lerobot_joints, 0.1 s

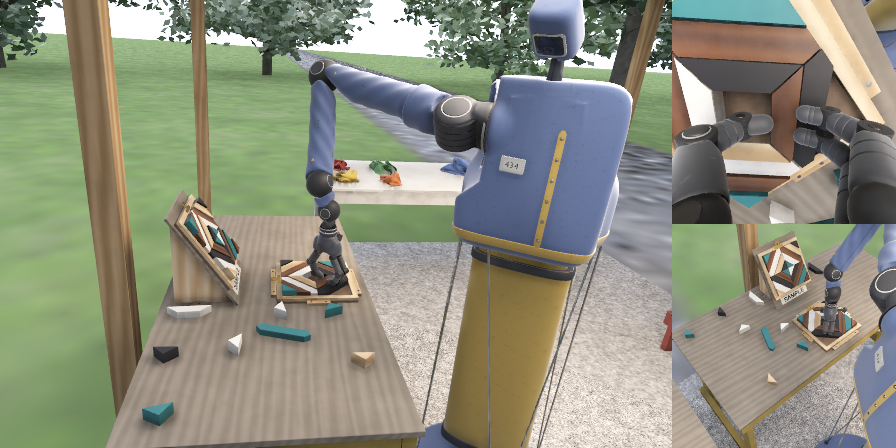R joints 53 111 -110 133 -38 -24 16, 155 -604 874, -2 0 -100, 13 99 0, 25, tips 0 -24 159, 15 23 161, -15 23 161. Torso joints 860. Base. Camera 1479 119 1659, -83 -44 -35, -49 87 6
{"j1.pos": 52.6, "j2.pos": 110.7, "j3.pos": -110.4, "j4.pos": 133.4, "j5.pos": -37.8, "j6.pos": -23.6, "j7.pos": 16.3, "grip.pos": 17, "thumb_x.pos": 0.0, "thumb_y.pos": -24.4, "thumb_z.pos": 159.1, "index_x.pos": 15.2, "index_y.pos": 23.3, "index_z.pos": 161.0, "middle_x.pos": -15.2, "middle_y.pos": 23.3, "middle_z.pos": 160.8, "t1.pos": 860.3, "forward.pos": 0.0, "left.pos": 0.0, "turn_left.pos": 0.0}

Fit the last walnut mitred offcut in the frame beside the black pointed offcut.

{"j1.pos": 52.6, "j2.pos": 111.2, "j3.pos": -109.7, "j4.pos": 133.8, "j5.pos": -38.5, "j6.pos": -23.2, "j7.pos": 17.0, "grip.pos": 18, "thumb_x.pos": 0.0, "thumb_y.pos": -25.3, "thumb_z.pos": 159.0, "index_x.pos": 15.2, "index_y.pos": 24.4, "index_z.pos": 161.0, "middle_x.pos": -15.2, "middle_y.pos": 24.4, "middle_z.pos": 160.8, "t1.pos": 860.4, "forward.pos": 0.0, "left.pos": 0.0, "turn_left.pos": 0.0}
